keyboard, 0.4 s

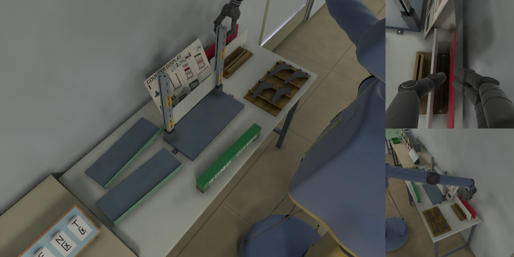R 161 1221 1544, -34 90 -26, -75 -10 65, 16, tips 0 -20 177, 15 19 178, -15 18 178. Base. Camera 1399, -1 81 58, 100 1 0

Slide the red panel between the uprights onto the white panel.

> a2 f15 w20 j1 B 0 0 -0.1
